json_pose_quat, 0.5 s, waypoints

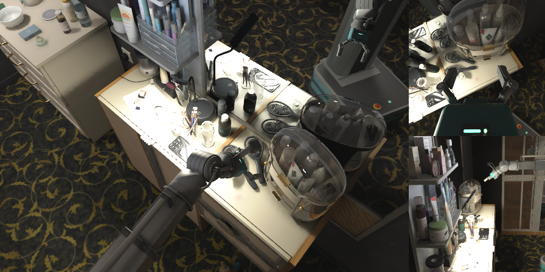R 388 748 333, 56 52 -64, 65 -76 -5, 70. Camera 400 340 1125, -19 49 -85, 95 29 -4
{"arm": {"position": [0.388, 0.748, 0.333], "rotation": [0.168, -0.854, -0.302, -0.389], "gripper": 0.070}}

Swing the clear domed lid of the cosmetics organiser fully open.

{"arm": {"position": [0.448, 0.727, 0.324], "rotation": [0.161, -0.839, -0.365, -0.369]}}
